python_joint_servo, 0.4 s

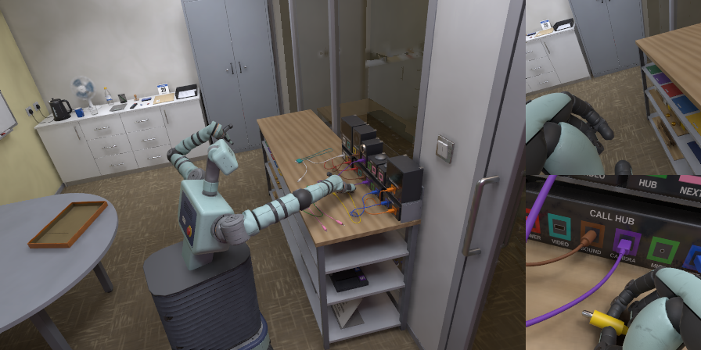R joints 114 28 -112 41 -94 30 -100, 831 -53 2, 24 53 -81, 91 -42 0, 1, tips 14 28 89, 17 47 92, 5 37 53. L joints 141 129 -85 131 -156 131 -113, 423 482 241, 52 -5 -85, -10 -100 0, 15, tips 14 -20 91, 14 -59 92, 6 -36 62. Torso joints 96. Base. Camera -135 -1240 1013, 34 80 -49, 88 -45 -13
right.servo_j([1.983, 0.494, -1.957, 0.714, -1.639, 0.523, -1.737])
right.gripper.move(0.001)
right.move_thumb(0.014, 0.028, 0.089)
right.move_index(0.017, 0.047, 0.092)
right.move_middle(0.005, 0.037, 0.053)
left.servo_j([2.462, 2.253, -1.485, 2.288, -2.715, 2.289, -1.973])
left.gripper.move(0.015)
left.move_thumb(0.014, -0.020, 0.091)
left.move_index(0.014, -0.059, 0.092)
left.move_middle(0.006, -0.036, 0.062)
torso.move(0.096)
base.move(0.000, 0.000, 0.000)

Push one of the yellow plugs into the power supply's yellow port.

right.servo_j([2.056, 0.599, -1.972, 0.860, -1.660, 0.543, -1.709])
right.gripper.move(0.000)
right.move_thumb(0.016, 0.037, 0.085)
right.move_index(0.017, 0.037, 0.086)
left.servo_j([2.463, 2.254, -1.486, 2.288, -2.715, 2.288, -1.973])
